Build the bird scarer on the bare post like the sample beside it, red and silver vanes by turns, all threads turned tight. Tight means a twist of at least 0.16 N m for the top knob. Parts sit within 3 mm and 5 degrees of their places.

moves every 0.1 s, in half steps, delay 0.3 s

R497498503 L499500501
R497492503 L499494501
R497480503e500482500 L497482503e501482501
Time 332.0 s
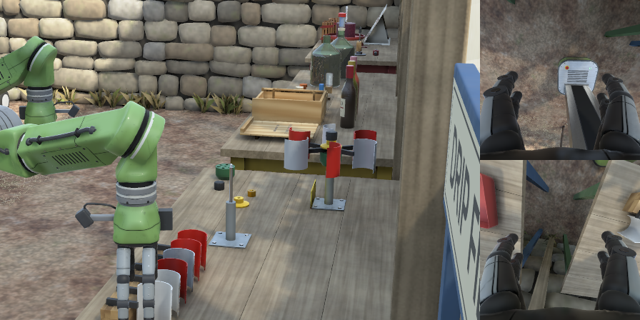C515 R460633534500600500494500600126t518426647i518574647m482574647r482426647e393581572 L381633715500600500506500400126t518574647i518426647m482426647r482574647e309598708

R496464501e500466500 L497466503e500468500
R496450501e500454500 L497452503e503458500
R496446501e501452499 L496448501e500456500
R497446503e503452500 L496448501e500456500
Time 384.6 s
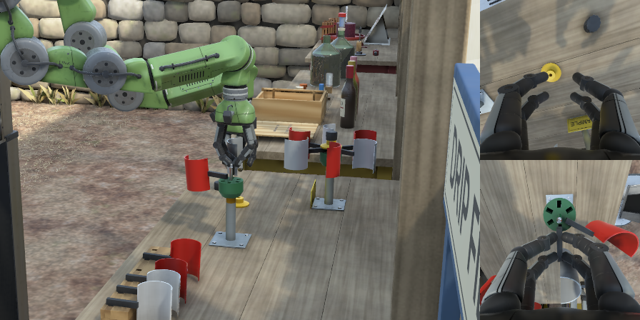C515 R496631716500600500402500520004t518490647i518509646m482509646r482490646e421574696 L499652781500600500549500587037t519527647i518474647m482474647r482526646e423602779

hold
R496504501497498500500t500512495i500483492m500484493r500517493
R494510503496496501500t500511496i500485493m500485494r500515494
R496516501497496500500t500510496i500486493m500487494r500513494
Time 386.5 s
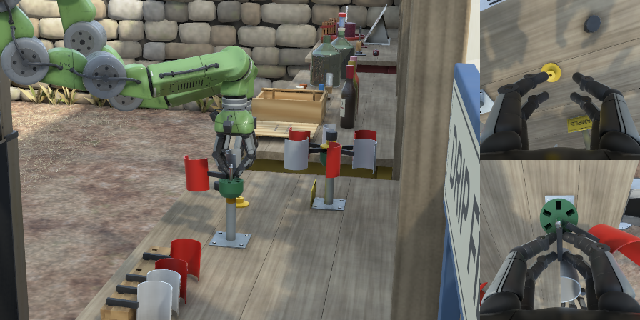C515 R496637716500600498402501518008t518488647i518512647m482512647r482487647e421577697 L499652781500600500549500587037t519527647i518474647m482474647r482526646e423602779

Rt500496500i500504500
Ri500504500
R497496500t500495500i500506500m500502500r500498500
R497476500500504500500t500494500i500507500m500503500r500497500
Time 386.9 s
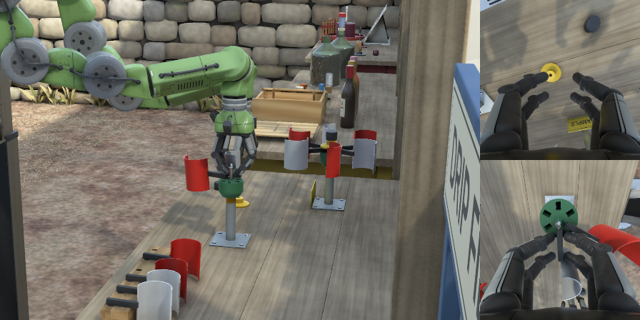C515 R496637716500600498402501518015t518484647i518515646m482515647r482484647e421577697 L499652781500600500549500587037t519527647i518474647m482474647r482526646e423602779

R497452497500510500500t500497500i500504500
R492430489500528500500t500501500i500500501m500502500
R483422474500548500500i500498500
R470442451499560501500
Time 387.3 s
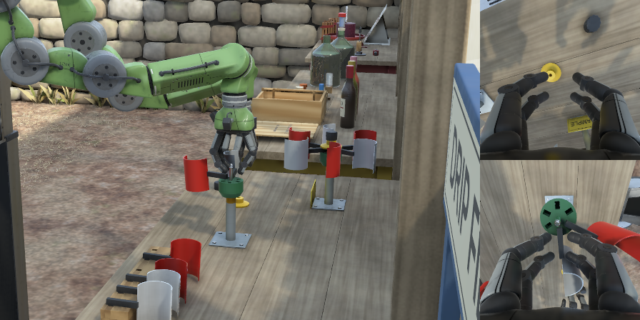C515 R496632716500600498402501521027t518479647i518521646m482518647r482482647e421575697 L499652781500600500549500587037t519527647i518474647m482474647r482526646e423602779

R457472430500564503500
R451508417500560503500
R449532413499554501500
R448546414497548503500
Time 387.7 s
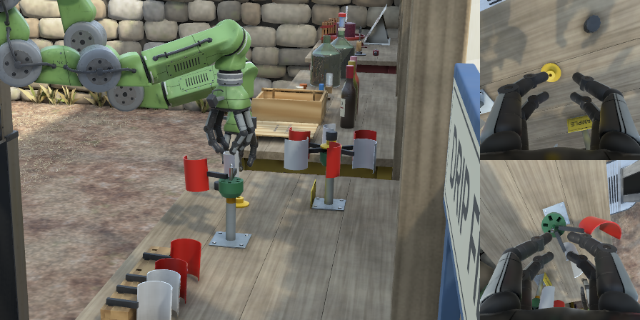C515 R490621707499600498418501558023t518481647i518519647m482519647r482481647e417574692 L499652781500600500549500587037t519527647i518474647m482474647r482526646e423602779

R448548414497546503500
R449548416499546501500
R449546416499544501500
R451546417497544503500
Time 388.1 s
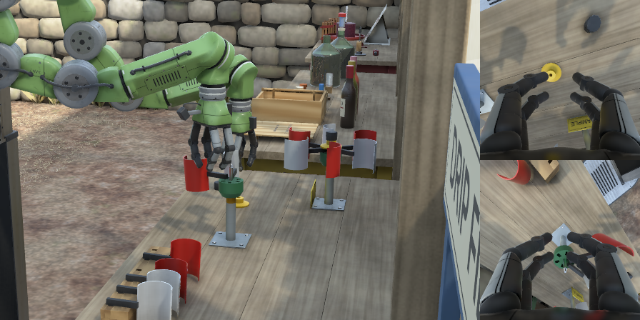C515 R480629689498600498445500584023t518481647i518519647m482519647r482481647e406582685 L499652780500600500549500587037t519527647i518474647m482474647r482526646e423602779

R451546417497544503500
R451546417497544500500
R448546417497546500500
R451544420496544501500
